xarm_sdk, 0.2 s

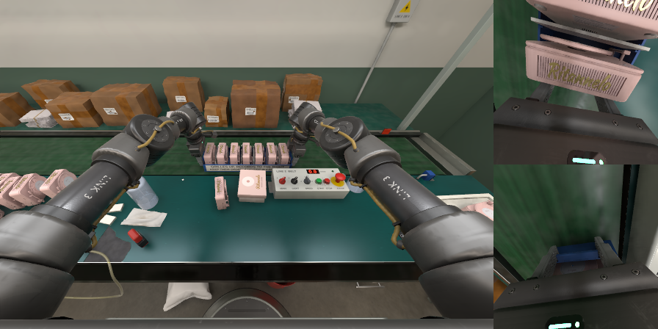R 738 -228 34, 12 6 -99, -99 0 -12, 69. L 738 221 36, 12 -5 -99, -99 0 -12, 69. Base. Head 0 46. Camera 133 0 609, 70 0 -72, 0 -100 0
right.set_servo_cartesian([737.5, -227.9, 34.3, -172.9, 3.4, -89.5])
right.set_gripper_position(537)
left.set_servo_cartesian([738.0, 220.6, 36.0, -173.0, -3.0, -90.5])
left.set_gripper_position(537)
base.move(0.0, 0.0, 0.0)
head.move(0.0, 45.8)

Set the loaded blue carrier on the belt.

right.set_servo_cartesian([736.1, -227.0, 33.0, -172.8, 3.4, -89.7])
right.set_gripper_position(459)
left.set_servo_cartesian([737.1, 221.4, 34.8, -172.9, -3.0, -90.4])
left.set_gripper_position(459)
base.move(0.1, 0.0, 0.0)
